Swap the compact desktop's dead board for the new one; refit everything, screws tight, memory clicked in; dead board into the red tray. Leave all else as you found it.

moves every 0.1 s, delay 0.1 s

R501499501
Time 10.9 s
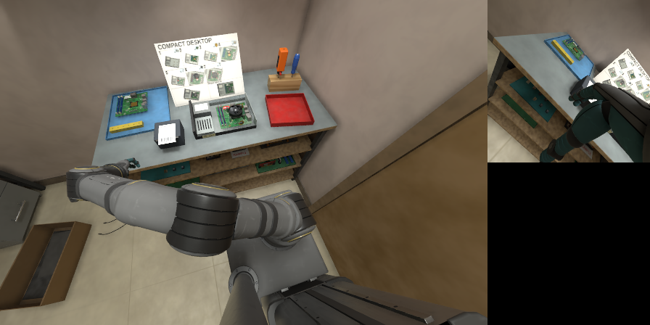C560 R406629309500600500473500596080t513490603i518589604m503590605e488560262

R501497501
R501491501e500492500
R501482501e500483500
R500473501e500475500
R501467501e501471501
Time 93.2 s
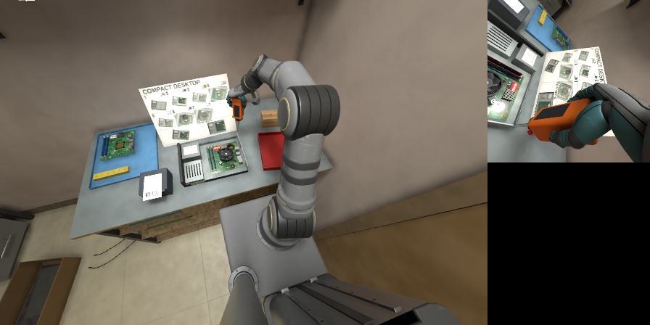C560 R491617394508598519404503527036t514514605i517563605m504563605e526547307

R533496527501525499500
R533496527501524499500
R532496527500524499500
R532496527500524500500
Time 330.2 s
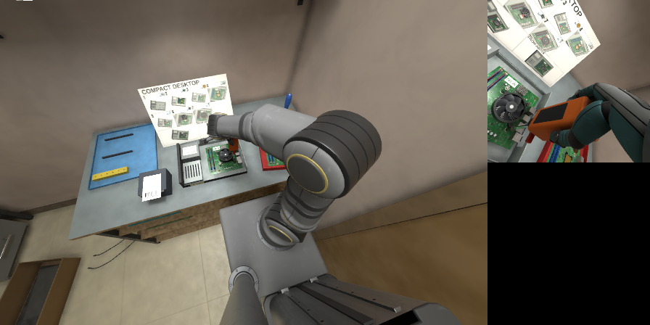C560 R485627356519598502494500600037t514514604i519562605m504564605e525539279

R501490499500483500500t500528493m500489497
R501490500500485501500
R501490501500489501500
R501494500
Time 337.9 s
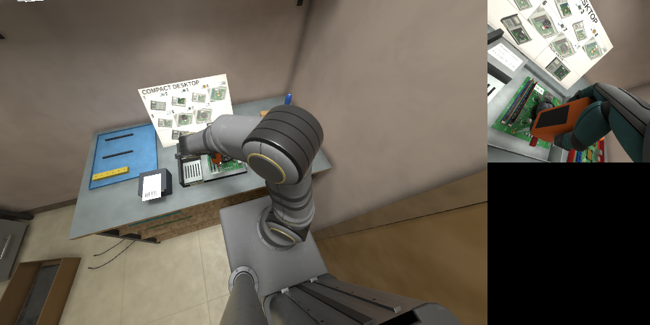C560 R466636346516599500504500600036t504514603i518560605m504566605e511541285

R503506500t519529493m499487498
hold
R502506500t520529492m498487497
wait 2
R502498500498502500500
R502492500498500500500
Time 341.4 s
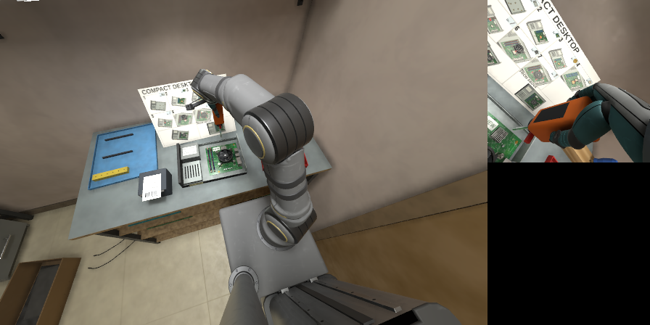C560 R470614384517599502479501598037t513513604i519562605m504564606e511544295

R566488518
R566491518501503500500
R565493522501503500500
R562497529501504499500
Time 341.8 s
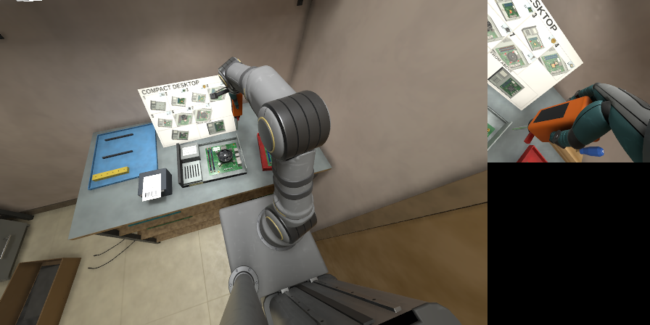C560 R491610392517599503483500599037t513513604i519562605m504563606e517543295

R559500536501504499500
R554502542501504499500
R550504547501504500500
R547506550501504500500
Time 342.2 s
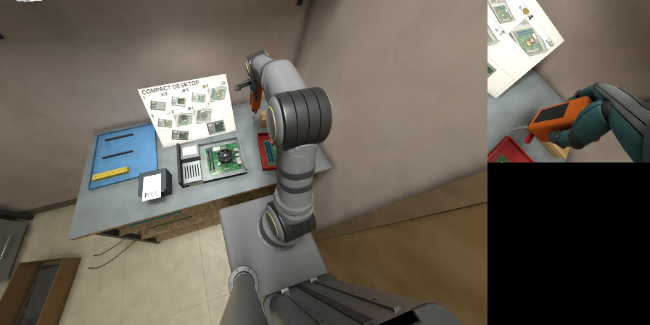C560 R511610404518598503487500599037t513513604i519562605m504563606e520545302

R545507552501504500500
R544508552501504500500
R541509550501504500500
R531512537
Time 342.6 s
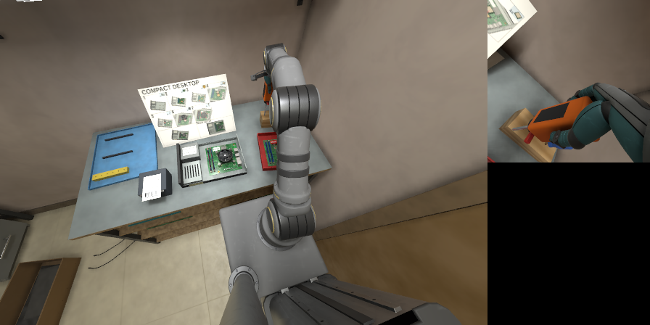C560 R526613421518598502492500600037t513513604i519562605m504563606e523554317

R519514523
R508510510501501499500
hold
hold
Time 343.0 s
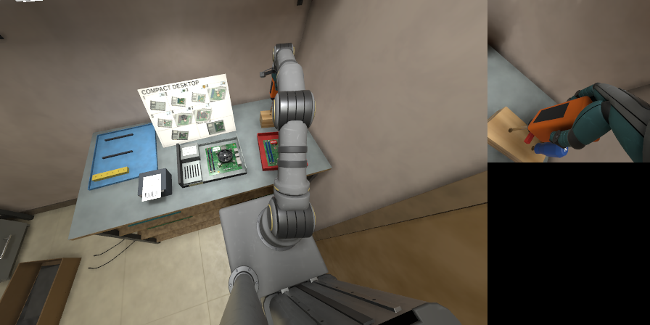C560 R534617431518598502494499600037t513513604i519562605m504564606e526563326

R500499500500500500500
hold
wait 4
R499498499
hold
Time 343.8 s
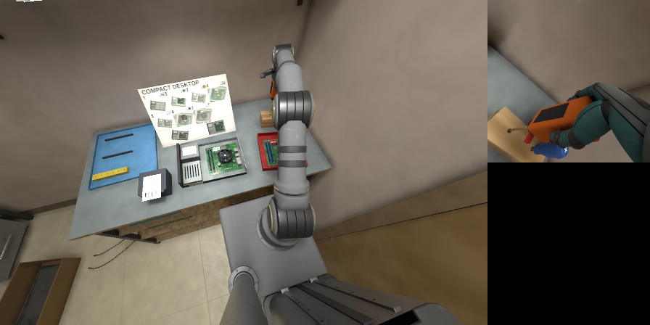C560 R534618431518598502495499600037t513513604i519562605m504564606e526564326

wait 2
R500499499
R500501499
R500503499
R500505499500499500500
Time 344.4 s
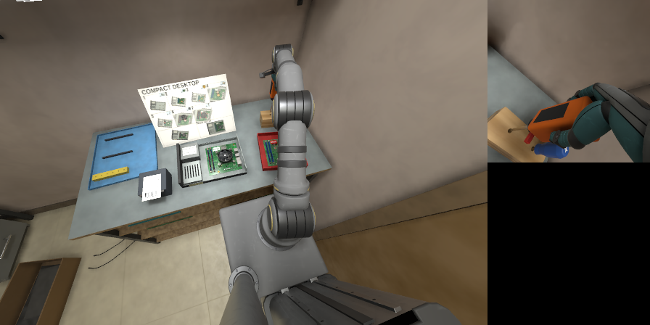C560 R534618431518598502495499600037t513513604i519562605m504564606e526563326

R500506499
R500506499
R500506499
R500506499
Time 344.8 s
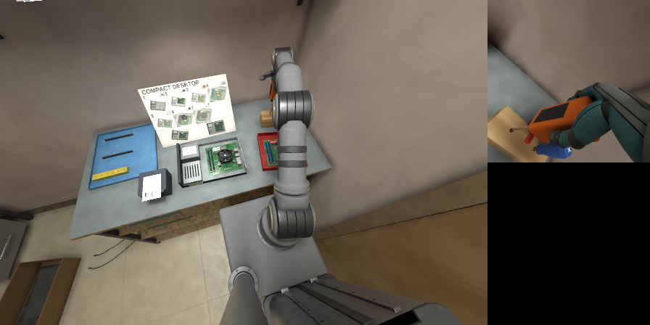C560 R534620431518598502494499600037t513513604i519562605m504564606e526563326

R500506499501499500500
R500505500
hold
hold
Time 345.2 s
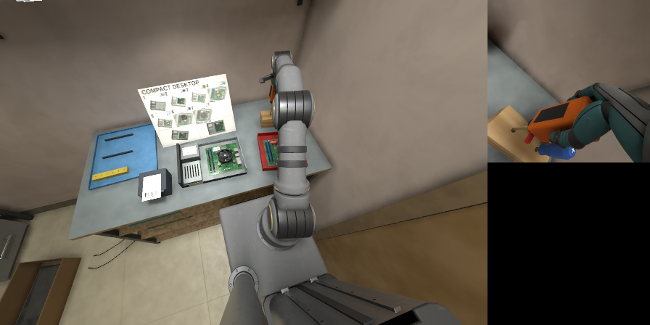C560 R534623431518598503493498600037t513513604i519562605m504564606e526563326

hold
hold
R501506500t502532490i499480494m500488496
R501515500t503540485i498474491m500485495
R501526500t503540484i498474490
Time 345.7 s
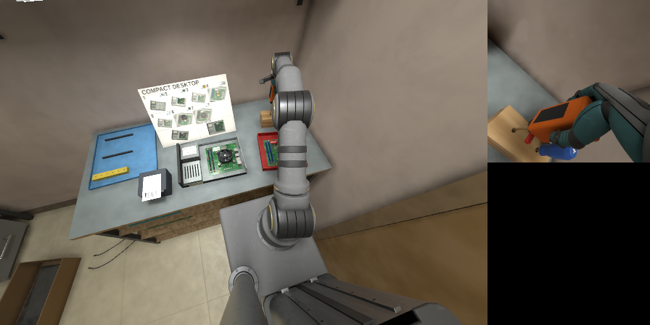C560 R534623431518598503493498600036t513513604i519562605m504563606e526563326

R501535499t505542483i498472489m500483494
R500541499i500472490
R501534502t505533490i501479494m501487497
R500514500t498513498i502492499m501497499
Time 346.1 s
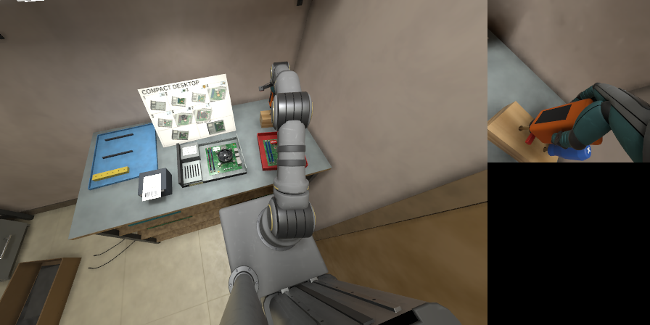C560 R534633431518598503493498600036t511513604i514561605m502562605e526566328

R500506499t496500499i498501500m500502500
Ri499501500m500502500
Rt497499500i500502500m500502500
Rt498499500i500502500m500502500
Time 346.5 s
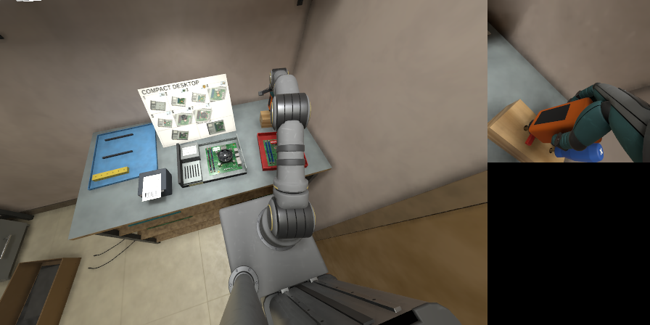C560 R534637431518598503493498600040t509511604i517563605m503565606e525567329

Rt500495500i500505500m500505500
Rt503491500i500511500m500510500
Rt504492500i501510500m501509499
Rt504495500i501507500
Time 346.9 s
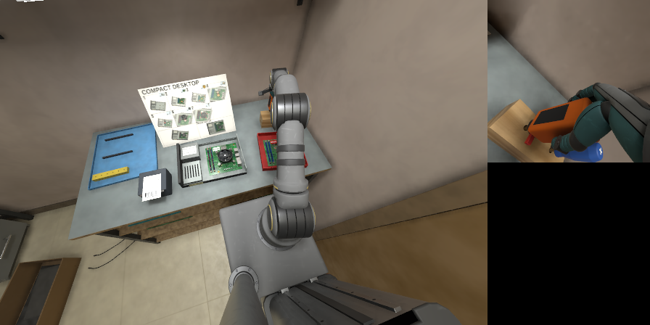C560 R534637431518598503493498600049t508507604i517568606m503570606e525567329

hold
Rt502500500
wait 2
R500487500
R500472499t500504500i500498500m500497500
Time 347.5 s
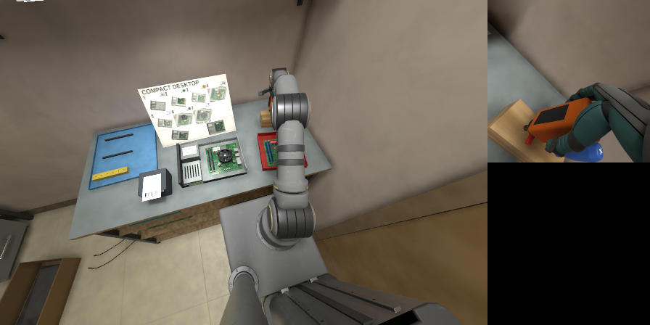C560 R534637431518598503493498600060t513503604i518575606m504576605e525567329

R497454497t500507500i500496500m500495500
R492447493499500500500m500495500
R479451483498499501500t500506500i500496500m500495500
R466463472498498502500t500505500i500496500m500495500
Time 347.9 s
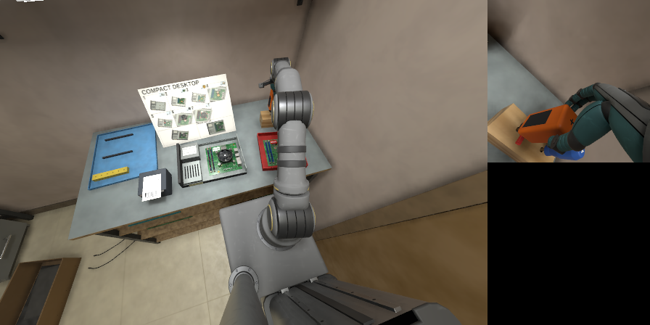C560 R533625430518598503493498600051t513508604i518572606m504572605e525563326

R456478463497498502500t500505500i500496500m500495500
R451491459497497503500t500504500i500495500m500495500
R451506459496497503500t500504500i500495500m500495500
R452517460496497503500t500503500i500495500m500495500
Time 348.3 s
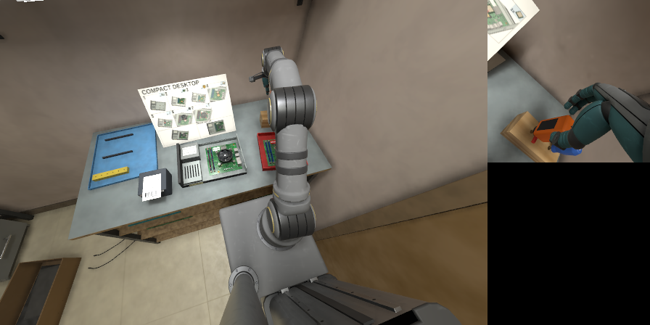C560 R520615419516599501491500600041t513513604i518567606m504566605e521553316

R454526461496497503500t500504500i500494500m500495500
R455530462497497503500i500494500m500495500
R455532462497497503500t500503500i500494500m500495500
R455533463496497503500t500503500i500494500m500495500
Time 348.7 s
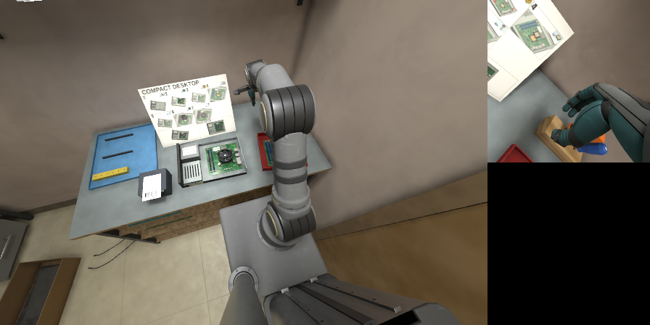C560 R504623406513599498487504599031t513517604i517561606m504560605e517549308

R455533463496497502500t500504500i500494500m500495500
R456533463496497502500i500494500m500495500
R456533462497497503500t500504500i500494500m500495500
R456533463497497503500t500504500i500494500m500495500
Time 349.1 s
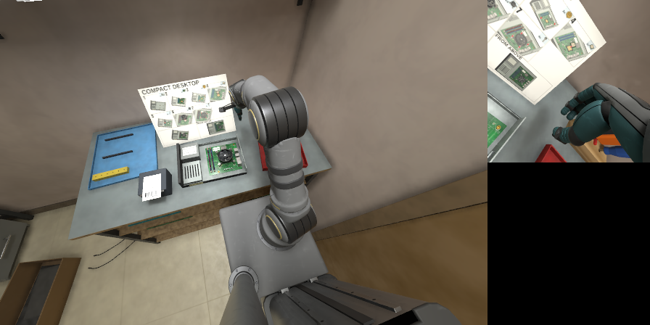C560 R489634393511599495483507598021t513521604i517554606m504554605e511548304

R456533463497497503500t500504500i500494499m500495500
R455534463496497503500t500504500i500493499m500495500
R456534463497497503500t500504500i500494500m500495500
R456533463497497503500t500504500m500495500
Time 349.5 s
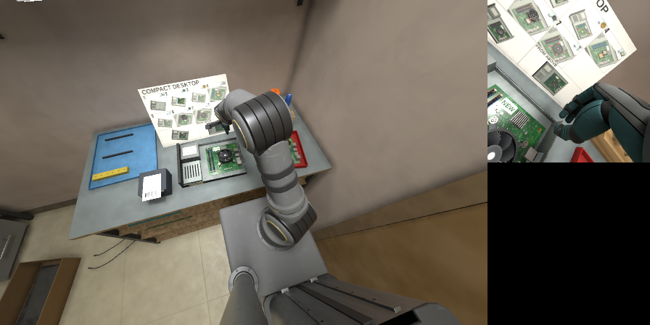C560 R474645380508599492480510597010t513525604i517546605m504549605e505549301

R456533463497497503500t500504500i500497500m500495500
R457532464497497502500t500505500m500496500
R463527469497498502500t500505500
R471521476498498502500t500505500
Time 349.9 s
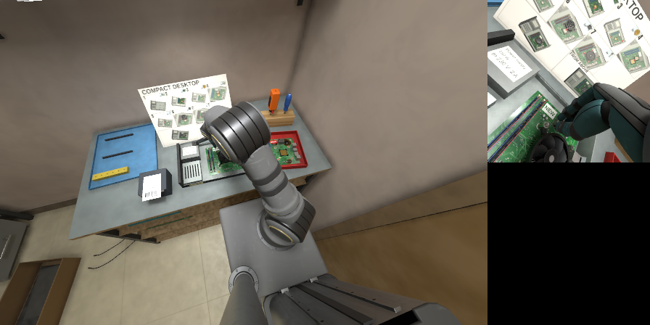C560 R460656367505599488476513596000t513529604i518542606m504543605e495553299

R483513485t499505500
hold
Rt500505498i500496498m500498499
Ri500496498
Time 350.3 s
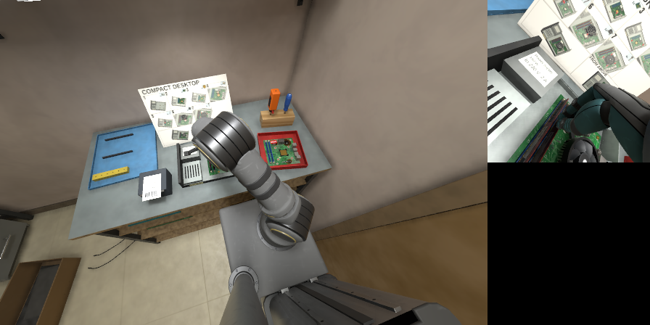C560 R452662360504599487474514596000t512533605i518543606m504542605e490555297

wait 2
Ri499497499
hold
R501499502
hold
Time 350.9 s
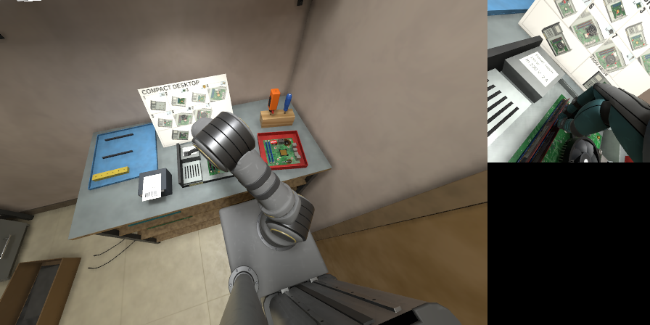C560 R452662360504599487474514596000t512534604i517542605m504541605e490555297

hold
R501500500
R501500500
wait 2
R500507500
R500513500499501500500
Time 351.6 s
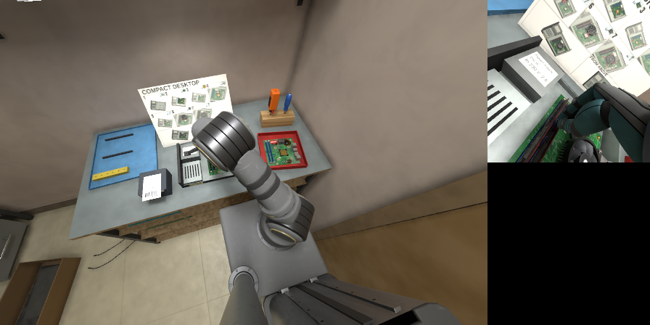C560 R452662361504599487474514596000t512534604i517542605m504541605e490555297

R500516500
R501515501
hold
R501505500
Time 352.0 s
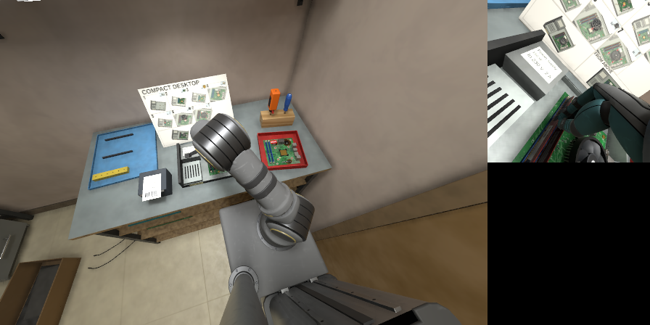C560 R452667360504599486475515596000t512534604i517542605m504541605e487558298

Ri500497499
Rt501504499
hold
hold
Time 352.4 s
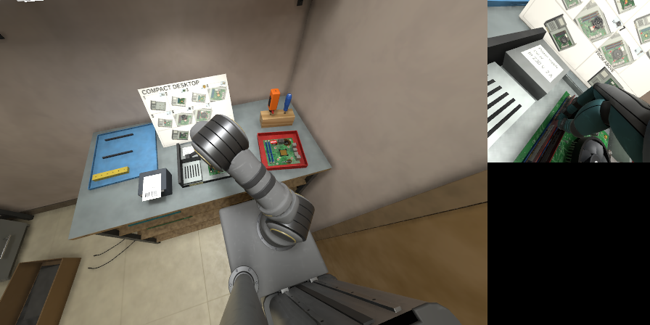C560 R452668361504599486475514596000t512534604i517541605m504541605e487559299

hold
R501502500
R501504500
R501507500
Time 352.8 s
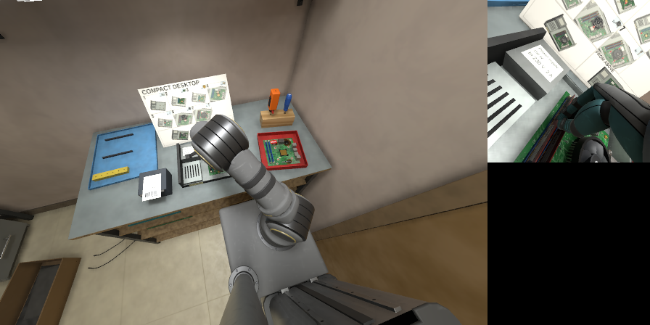C560 R452668361504599486475514596000t512534604i518541605m504541605e487559298

R501508500t501504499i500499500
R501509500i500499500
R502509499t502510497i500496498m500498499
R502509500t502515495i499493497m500497498
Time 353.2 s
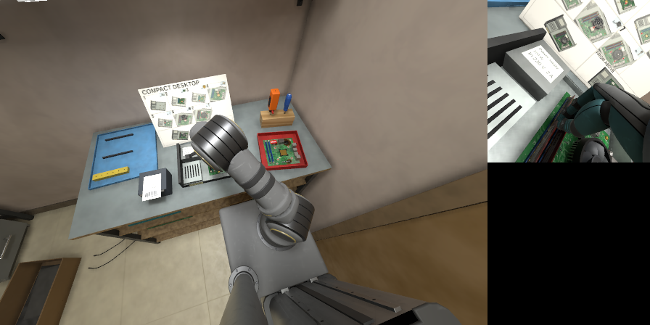C560 R451668361503599486475514596000t512533604i517539605m504541605e486559299

R502509499
R502510499
hold
hold
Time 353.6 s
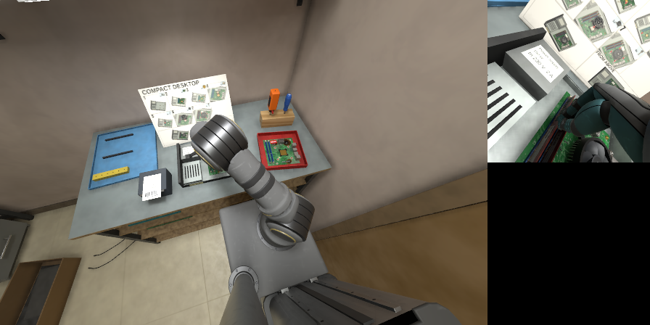C560 R452675359503599486477514596000t511533605i517539604m504539604e486566297

R502502499
R502496499
R506493500
R510493501
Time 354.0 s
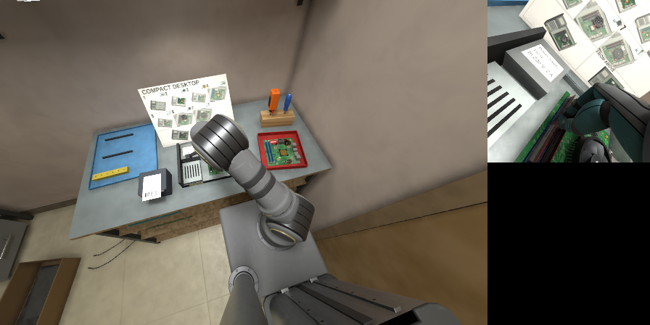C560 R452668360504599486475515596000t511535604i517540605m503540604e487559299

R513498502501499500500
R512505503
hold
R504504501
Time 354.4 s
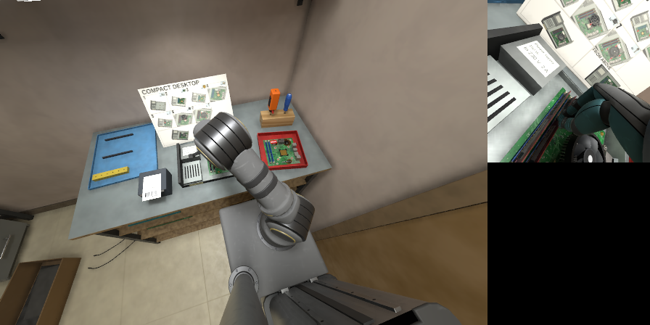C560 R455667361504599487474514596000t511535604i517541605m503540604e488557299

hold
Rt502509496i500494497m500498499
Rt501502499i501499500m500500501
hold
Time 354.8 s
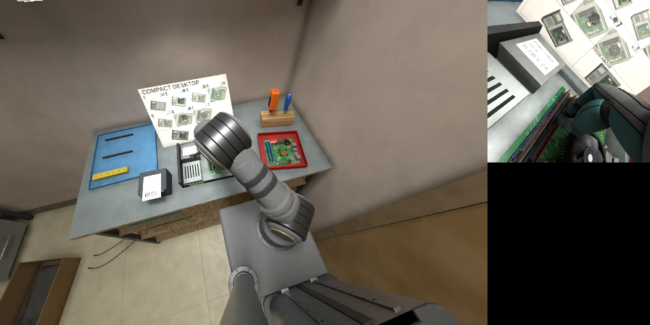C560 R456668361504599487474514596000t511535604i517541605m503540604e488558299

R501503501t501502499
R501505501t501507498i499495498m500498499
R501508500t502512495i499492496m500496497
R501509500
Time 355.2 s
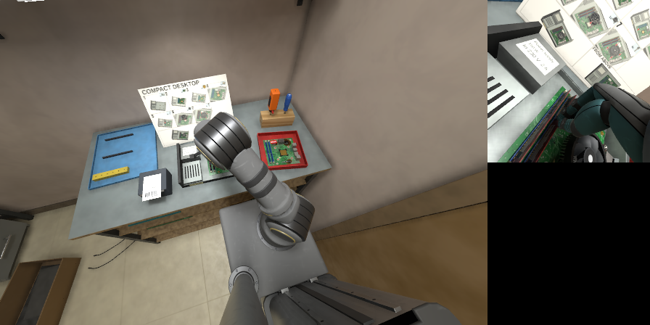C560 R456668361504599487474514596000t512534604i518540605m503540605e488558299

R502510500t502512495m501497498
Rm501498499
Rt502511495i500496498
R502510501i500497498
Rt502510495m500498499
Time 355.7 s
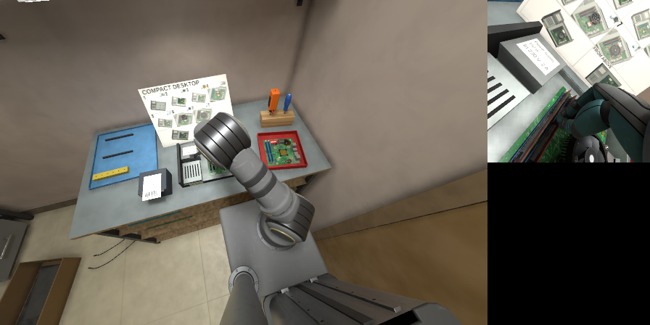C560 R456675360503599487476514596000t511535603i519537604m504540604e488565298

Rt501510496i499498499
hold
Ri500499499
Rt501510496i500499499
Ri500499499
R502508500t501514494i500497498m500497499
R502503500t503525486i499490493m501493496
R502494501t504528483i498487491m501492495
R501477501t502519489i499493494m500498497
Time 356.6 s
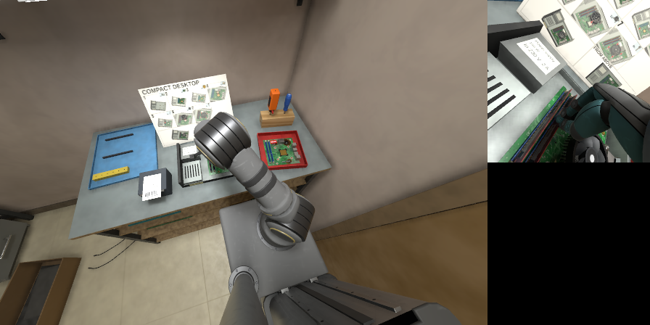C560 R456676360503599486476514596000t511535602i519536604m503539604e488565298

R503458499t501502498i504504500m499503499
R504446487t501484502i505519504m499513502
R508444473t501476503i506526505m499516502
R511449458500500499500t500472503i505528504m500521502
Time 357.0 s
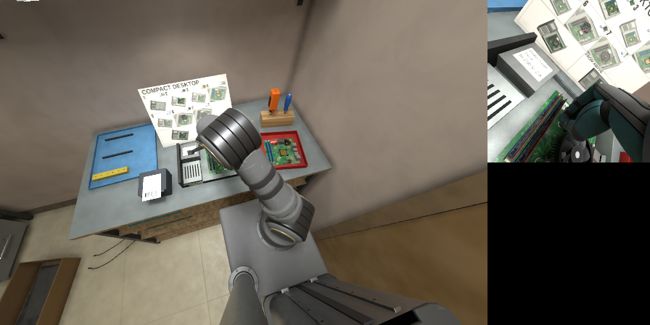C560 R456658360504599487475514596000t509537600i518542603m502545604e494552295

R514455450t500476501i501523501m501520500
R514465453t501486500i499513499
R512474462t502493501i498505499
R508485477t502499501
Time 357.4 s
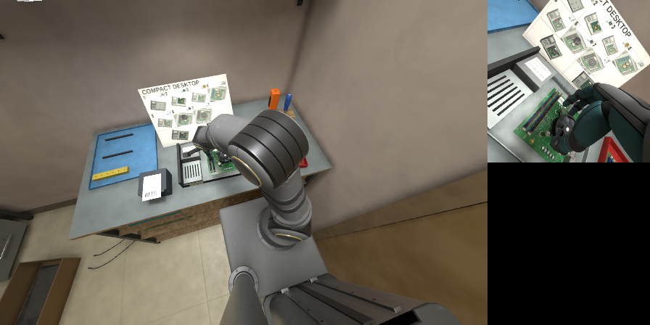C560 R460642346504599488474513596050t509507603i521572607m503569606e508542283

Ri499499500
Rt501502500i499499499
Ri499499499
Rt501501500
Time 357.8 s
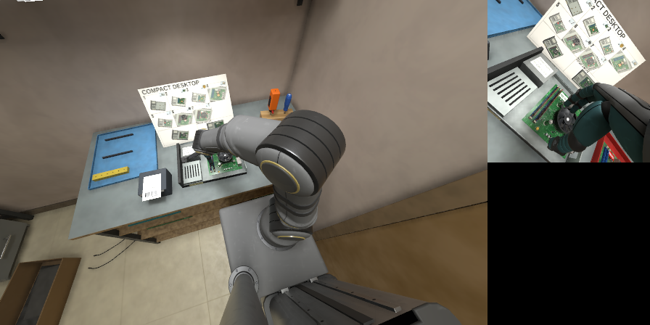C560 R462638340504599487475514596053t511506604i519572606m503571606e516540281

Ri499500500
hold
Rt501501501i499499500
hold
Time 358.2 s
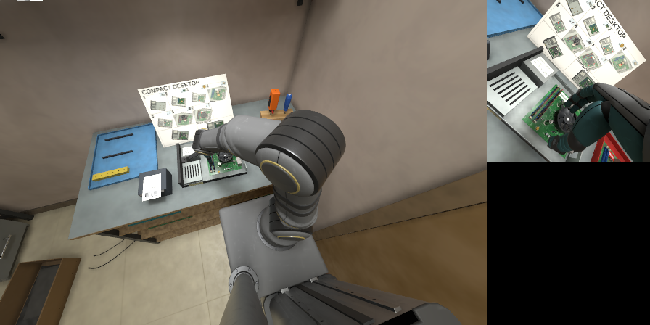C560 R462638340505599487475514596052t512507604i518572606m503571606e516540281

hold
hold
hold
hold
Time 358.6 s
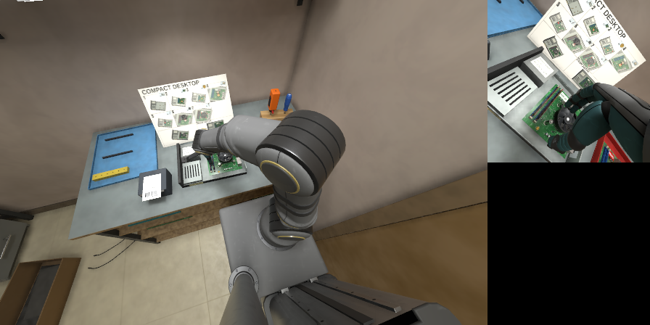C560 R462638340505599487475514596051t512507605i518571606m503571606e516540281

done
